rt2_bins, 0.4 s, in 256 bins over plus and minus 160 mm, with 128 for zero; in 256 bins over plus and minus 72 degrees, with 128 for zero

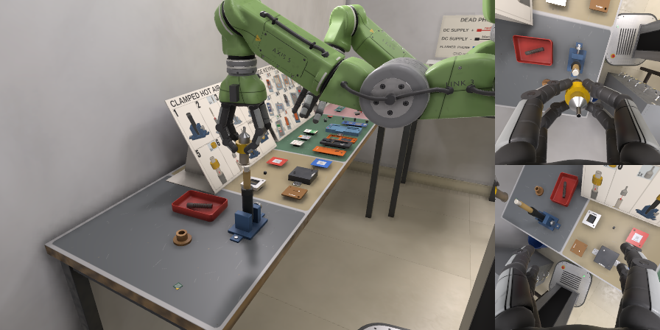R 431 -137 231, 32 32 -89, 34 -92 -21, 126, tips 18 -74 147, 18 74 147, -18 74 147, -18 -74 147. L 510 117 228, 0 1 -100, -100 2 0, 13, tips 19 14 147, 18 -15 146, -18 -15 146, -18 14 146. Base. Camera 262 742 492, 33 -85 -42, -94 -35 -3

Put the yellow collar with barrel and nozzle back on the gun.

0 128 128 128 128 128 128 0 128 128 128 128 128 128 128 128 128 128 128 128 130 115 121 129 128 135 255 128 128 128 128 128 128 128 128 128 128 128 128 128 128 128
